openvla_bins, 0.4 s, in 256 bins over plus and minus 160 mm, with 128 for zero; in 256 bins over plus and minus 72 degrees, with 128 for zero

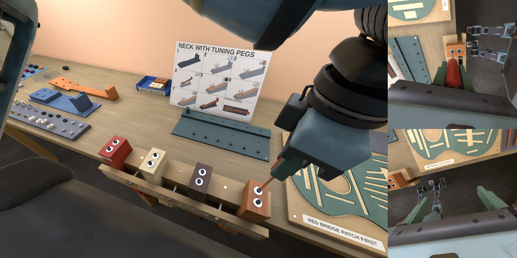R 404 125 82, 0 67 75, 94 25 -23, 110. L 147 59 231, -1 67 74, -62 58 -53, 26. Base. Head 20 48. Camera 447, 0 -67 -74

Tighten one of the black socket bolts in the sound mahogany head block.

128 128 128 128 128 128 255 128 134 136 128 128 128 0 128 128 128 128 128
